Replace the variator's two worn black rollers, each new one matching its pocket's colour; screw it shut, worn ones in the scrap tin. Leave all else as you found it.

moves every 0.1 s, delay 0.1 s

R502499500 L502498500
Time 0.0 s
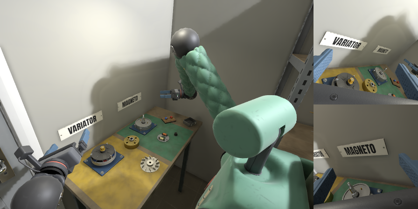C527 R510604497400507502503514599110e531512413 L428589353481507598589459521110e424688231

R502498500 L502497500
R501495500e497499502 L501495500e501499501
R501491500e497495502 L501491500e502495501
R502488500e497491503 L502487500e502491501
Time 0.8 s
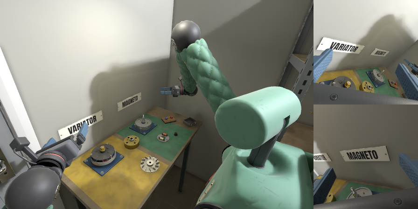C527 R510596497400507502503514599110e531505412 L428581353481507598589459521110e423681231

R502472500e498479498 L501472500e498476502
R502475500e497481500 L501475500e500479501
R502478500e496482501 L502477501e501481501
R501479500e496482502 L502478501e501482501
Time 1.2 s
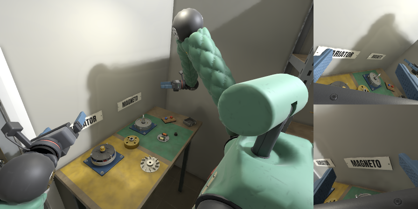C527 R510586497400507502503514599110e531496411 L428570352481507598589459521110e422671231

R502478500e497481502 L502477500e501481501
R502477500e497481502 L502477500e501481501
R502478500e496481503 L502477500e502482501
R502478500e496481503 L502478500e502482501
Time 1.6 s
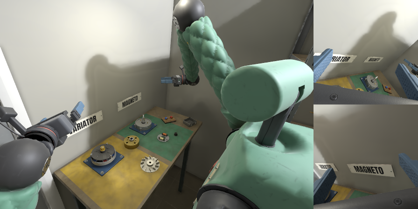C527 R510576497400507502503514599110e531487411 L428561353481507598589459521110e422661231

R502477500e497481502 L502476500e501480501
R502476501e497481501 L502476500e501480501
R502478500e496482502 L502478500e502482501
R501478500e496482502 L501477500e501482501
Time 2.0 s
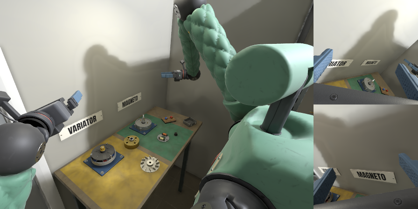C527 R510567497400507502503514599110e531477411 L428552353481507598589459521110e422652231

R501478500e497481502 L501477500e501481502
R502478500e497482502 L502478500e501482501
R502479500e496483502 L502478501e501482501
R502478500e496482502 L502477501e501482501
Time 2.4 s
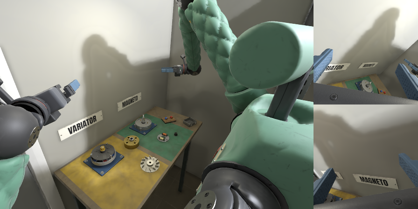C527 R510559497400507502503514599110e531469411 L428543353481507598589459521110e423644231

R502477501e496481502 L502476500e501481502
R502475501e497480501 L502475500e501479501
R502477500e497481502 L502476500e501480501
R502479500e496482503 L502478500e502482501
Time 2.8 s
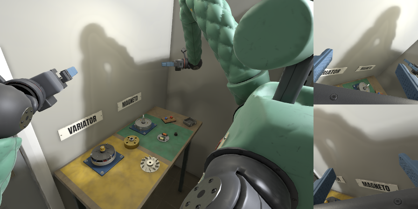C527 R510549497400507502503514599110e531460411 L427534353481507598589459521110e422634231

R502478500e496482502 L502477500e502482502
R502477500e496482502 L502477500e501481501
R502476500e497480501 L502476500e501480501
R502477500e497481502 L502477500e501481501
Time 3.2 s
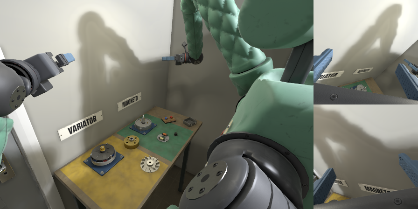C527 R510539497400507502503514599110e531448411 L427524353481507598589459521110e423623231

R502478500e496482502 L502477500e501481502
R502478500e496482502 L502476500e501481502
R502477501e496481502 L502476501e501480502
R502477501e497481502 L502477501e501481501
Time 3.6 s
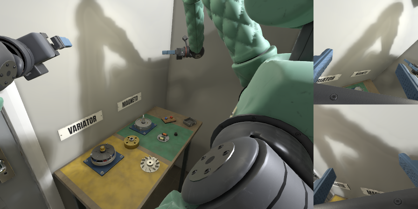C527 R510531497400507502503514599110e531441411 L427516353481507598589459521110e422616231

R502477500e496481502 L502476500e501480501
R502477500e496481502 L502476500e501481501
R502478500e496482502 L502478500e502482501
R502480500e496483503 L502480500e503484501
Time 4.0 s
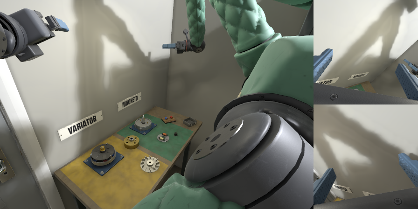C527 R510521497400507502503514599110e531430411 L427506353481507598589459521110e423605231

R502483500e495484505 L502482500e504486501
R497501501 L499498501
hold
hold
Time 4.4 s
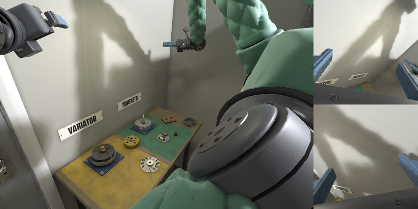C527 R510521497400507502503514599110e531430411 L427506353481507598589459521110e423606231

hold
L503498500
R503500501 L503499500
R503505501e497509502 L502505500e501508501
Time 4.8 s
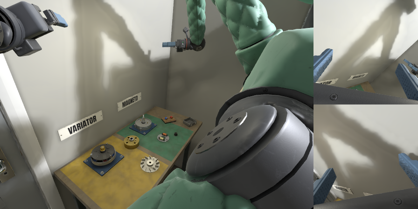C527 R510521497400507502503514599110e531430411 L427506353481507598589459521110e423605231

R503513501e497517501 L502512501e501516501
R502518501e497522500 L502517501e500521502
R502515500e497520499 L502514500e500519502
R502508499e497513500 L502508499e500512501
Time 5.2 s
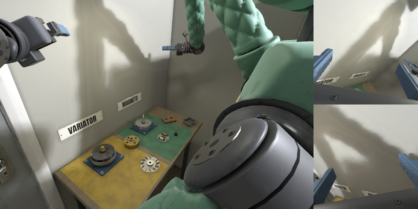C527 R510527497400507502503514599110e531435412 L427512353481507598589459521110e423610231

hold
hold
hold
hold
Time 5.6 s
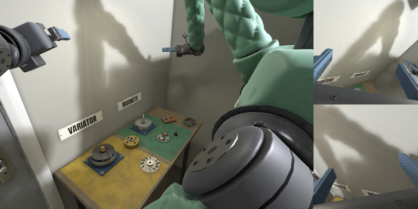C527 R510528497400507502503514599110e531437411 L427513352481507598589459521110e423612230

hold
B495500497
L502498500 B483500492
B468501486
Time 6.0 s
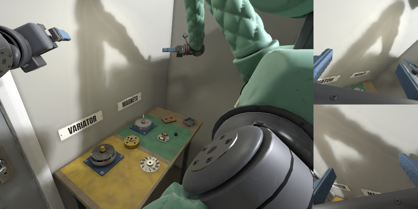C527 R511529497400508503504514599110e532437411 L428514353481507598589459520110e423612231

B455501481
B446501477
B440501474
B441502474
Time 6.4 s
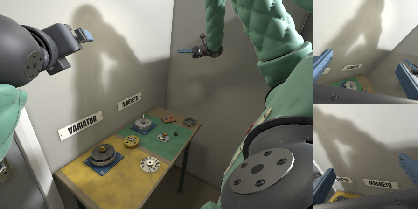C527 R539528487401507509510514599110e551436402 L447513349487507599590460515110e432611228

B444501476
B452501479
B464500484
B480500491
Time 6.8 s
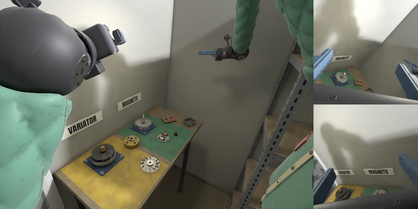C527 R567528476401507515516514598110e574438390 L466513344494507600591459509110e445612224

hold
hold
hold
hold
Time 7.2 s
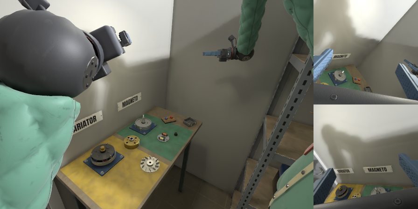C527 R569529476402508516517514597110e579438387 L467514345495507600591459508110e447612223

hold
hold
hold
hold
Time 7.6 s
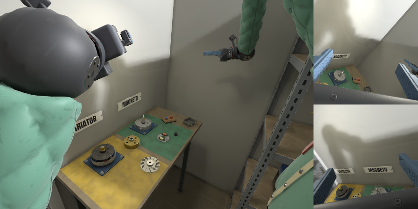C527 R571528474402507516517514598110e580437387 L469513343494507600591460508110e447612223

hold
R501499501 L499508505499500500460
L497517509498500500500
R503498498 L495528513495500498500e509513498
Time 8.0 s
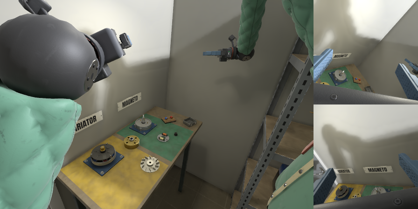C527 R570529475402507516517514598110e580437387 L468516345495508600591459508107e447613223

L492537517490499496500e506509498
L489547522484499494500e500499498
L488552525480498493500e494491500
L486557526477498492500e492489505
